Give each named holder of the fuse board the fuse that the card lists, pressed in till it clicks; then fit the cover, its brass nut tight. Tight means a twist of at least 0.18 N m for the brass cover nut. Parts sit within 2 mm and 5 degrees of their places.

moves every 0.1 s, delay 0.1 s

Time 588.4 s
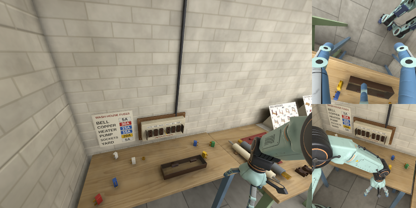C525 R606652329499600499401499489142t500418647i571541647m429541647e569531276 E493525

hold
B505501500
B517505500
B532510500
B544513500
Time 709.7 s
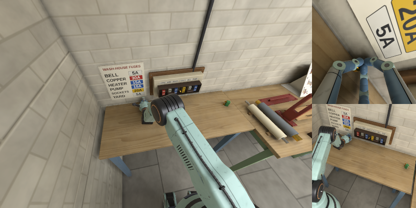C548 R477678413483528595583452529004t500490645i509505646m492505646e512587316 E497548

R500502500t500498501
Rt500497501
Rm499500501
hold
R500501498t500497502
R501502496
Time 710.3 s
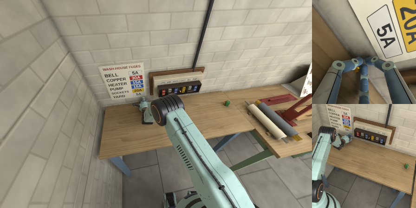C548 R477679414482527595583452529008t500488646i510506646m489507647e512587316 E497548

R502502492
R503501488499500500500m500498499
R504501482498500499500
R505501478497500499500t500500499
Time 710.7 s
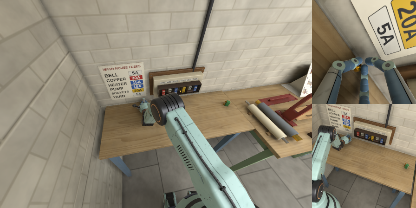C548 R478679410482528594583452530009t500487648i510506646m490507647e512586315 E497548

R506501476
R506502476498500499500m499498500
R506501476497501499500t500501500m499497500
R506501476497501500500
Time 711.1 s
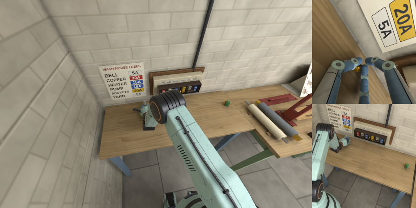C548 R480679400483531593582452531009t500487646i510506646m490507647e512580313 E497548

R505501476497500500500
R505501476
R506501476498500499500
R506500477497500499500m500497499
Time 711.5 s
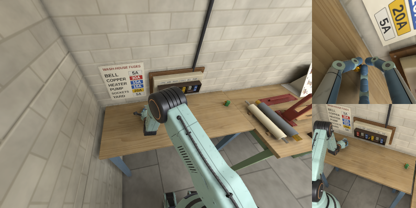C548 R483679389483535592582453533009t500487647i510506646m489507647e511575311 E497548

R504497482m500496499
R502493490t500501499
R500489496496500499500t500488499i511506500m489504499
R500487500490501498500t500484499i514508500m486509500
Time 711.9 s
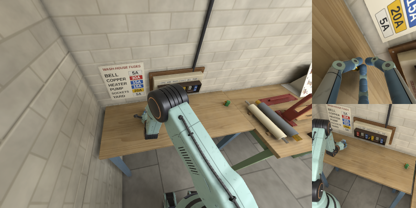C548 R484677383483537591582453534008t500488646i510506646m489504646e511570309 E497548

R500487501485500498500t500486500m488510500
R500489501482499500500m493507501
R500492502481498502500
R500496503480497504500
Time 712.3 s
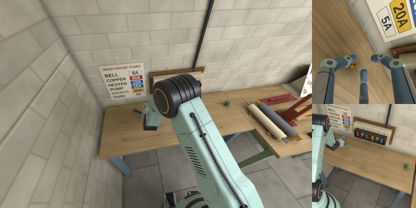C548 R484672383483557581581461544039t500472646i523514646m476514646e515558305 E497548

R500499503480497504500
R500500503480497503500
R501500503480497502500
R500499503481497501500
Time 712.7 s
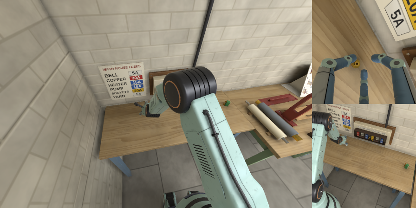C548 R484672383477574563581478555040t500472646i524514646m476514647e522552304 E497548

R499500503482497500500
R499501504482497498500
R500501504482497495500
R499500503483497494500
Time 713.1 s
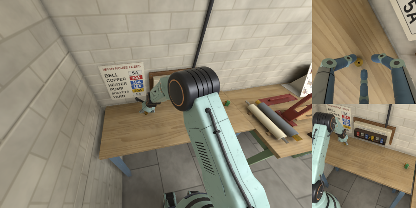C548 R484673384476590537578496563040t500472646i524514646m476514647e525554306 E497548

R499501503484498493500
R499501503485499491500
R499501503486499489500
R498501502487499489500
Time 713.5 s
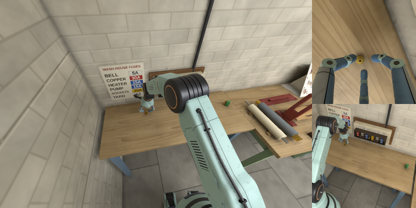C548 R484673385486598514576502565040t500472646i524514646m476514647e523562310 E497548

R498501502489500490500
R499501501493500492500
R500501500496500495500
R500500500
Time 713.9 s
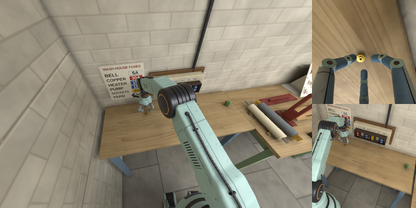C548 R484674385499600500576501565040t500472646i524514646m476514647e519573314 E497548

hold
hold
hold
R500504500501502500500
R500508500501503500500
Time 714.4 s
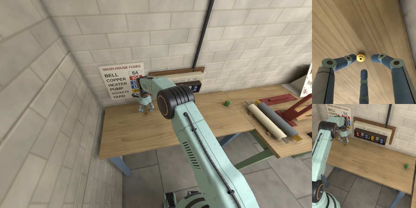C548 R484674386500600499576501565040t500472646i524514646m476514647e518575315 E497548

R499511500501504500500
R499513500501504500500
R500513500501503500500
R500511500
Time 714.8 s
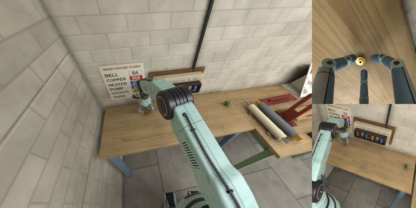C548 R483678386500600501579500561040t500472646i524514646m476514647e518577315 E497548

R500507500
R500504500
R500502500
hold
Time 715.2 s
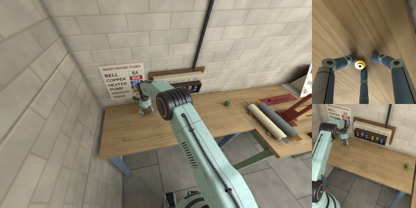C548 R483681386500600501580499560040t500472646i524514646m476514647e517578316 E497548

hold
Rt500501500i499499500m502499500
Rt500505499i495496498m506496498
Ri494496498m507496498
Rt500505499i494496498m506496498
Rt500504499i495498499m505497499
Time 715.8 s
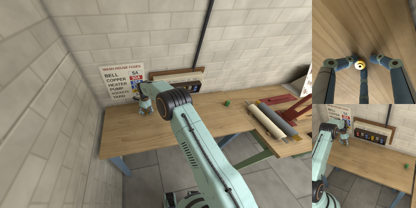C548 R483682386500600501580499560030t500476646i519511645m481511645e517579316 E497548

hold
Rt500504499i498499500
Ri498499500m503497499
Rt500504499m503496499
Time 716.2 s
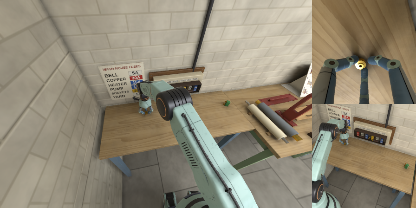C548 R483682386500600501580499560025t500478646i515509644m483511645e517579316 E497548

hold
Rt500504499i499499500m504495498
Ri499499500
Rt500505499
R500499500
R500498500
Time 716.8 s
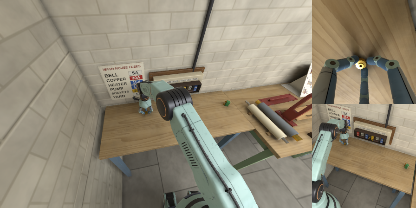C548 R483681386500600501580499560023t500478646i514508644m483511645e517579316 E497548

R500496500502500500500i499499500m505494498
R500493499504500500500
R500492499507500502500
R500493498511500504500
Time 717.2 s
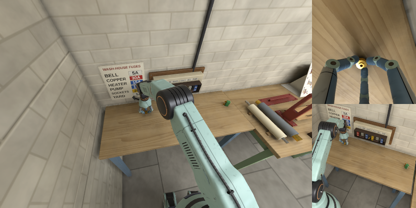C548 R483679386500600505580497560022t500478646i513507644m483511646e517575314 E497548

R500495497513500507500
R501496497513500511500
R502498497513500512500
R501500497514500511500
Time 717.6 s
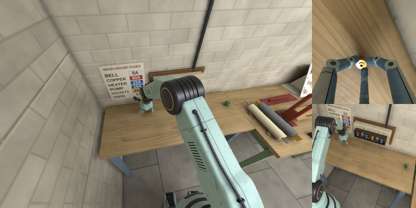C548 R483677385488596524581496559022t500478646i513507644m483511646e521563310 E497548

R501500497515501510500
R502500497516502509500
R500500497516502508500
R500500497517502505500t500505498m503493498
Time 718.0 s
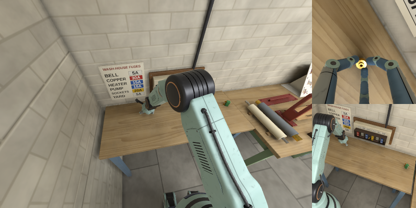C548 R484677384476586546583494556022t500478646i513507644m483511646e524556307 E497548

R500500497518503503500
R501500497518503502500
R500501497519503501500
R500501497520503499500
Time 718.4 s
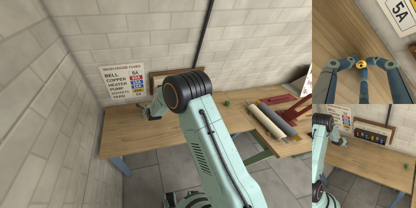C548 R484677384474570567585483550022t500478646i513507644m482510646e522556306 E497548

R499501497520503498500
R499501498521504497500
R500502498522504495500m505494497
R499502497523505494500
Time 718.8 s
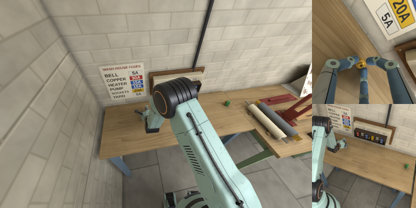C548 R484677383481547586586466538022t500478646i513507644m482510646e515563307 E497548

R499501497520504495500
R499501498515503496500
R499500500510502498500i501501500m504495497
R500500500t500504499m503496498
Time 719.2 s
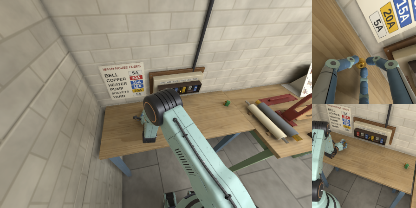C548 R484676382488525596584452523022t500478646i513507644m482510646e507575309 E497548

R500500500t500503499i502502501m502497498
hold
hold
Rm503496499
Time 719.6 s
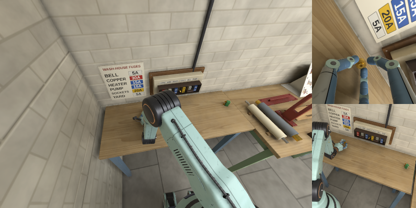C548 R484676382488523597585451522024t500478647i514509645m482510646e506577309 E497548

hold
R500501500
R500503500
R500505501499500499500
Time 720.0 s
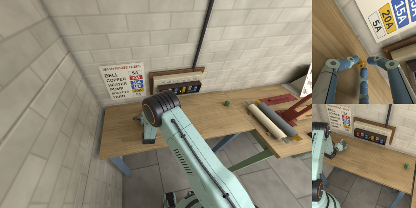C548 R484676382488523597585451522024t500478647i514509645m482510646e506577309 E497548

R500506500498500499500
R500504499
R500502498
R500501498
